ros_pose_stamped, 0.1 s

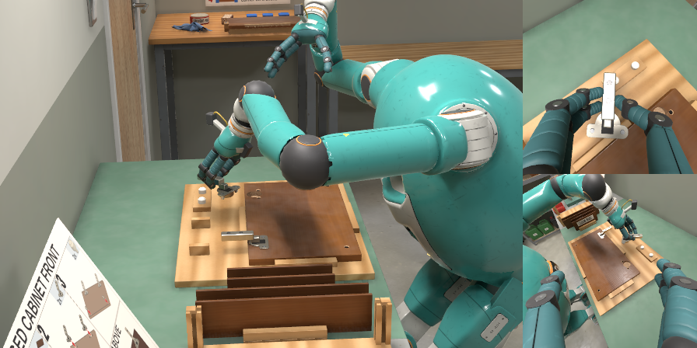R 288 -240 1093, 42 67 -61, 78 -61 -13, 126, tips 0 -75 146, 12 74 147, -12 74 147. L 518 -82 903, 35 -40 -85, -76 -65 0, 12, tips 0 13 145, 12 -16 146, -12 -16 146. Base. Camera 756 1678 1585, -18 -92 -36, -98 20 -3
right_pose: {position: {x: 0.2877, y: -0.2397, z: 1.0925}, orientation: {x: -0.818, y: -0.367, z: -0.370, w: 0.246}}
right_gripper: {position: 0.1261}
right_thumb: {thumb_x: 0.0000, thumb_y: -0.0749, thumb_z: 0.1456}
right_index: {index_x: 0.0115, index_y: 0.0736, index_z: 0.1467}
right_middle: {middle_x: -0.0115, middle_y: 0.0736, middle_z: 0.1467}
left_pose: {position: {x: 0.5176, y: -0.0819, z: 0.9032}, orientation: {x: 0.873, y: -0.402, z: 0.252, w: 0.113}}
left_gripper: {position: 0.0123}
left_thumb: {thumb_x: 0.0000, thumb_y: 0.0134, thumb_z: 0.1449}
left_index: {index_x: 0.0115, index_y: -0.0162, index_z: 0.1460}
left_middle: {middle_x: -0.0115, middle_y: -0.0159, middle_z: 0.1462}
base: {forward: 0.0000, left: 0.0000, turn_left: 0.000}

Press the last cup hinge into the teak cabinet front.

right_pose: {position: {x: 0.2876, y: -0.2400, z: 1.0920}, orientation: {x: -0.818, y: -0.366, z: -0.370, w: 0.246}}
left_pose: {position: {x: 0.5082, y: -0.0995, z: 0.9009}, orientation: {x: 0.902, y: -0.330, z: 0.260, w: 0.094}}
left_gripper: {position: 0.0000}
left_thumb: {thumb_x: 0.0000, thumb_y: -0.0046, thumb_z: 0.1364}
left_index: {index_x: 0.0115, index_y: -0.0022, index_z: 0.1410}
left_middle: {middle_x: -0.0115, middle_y: -0.0008, middle_z: 0.1402}
base: {forward: 0.0000, left: 0.0001, turn_left: 0.000}
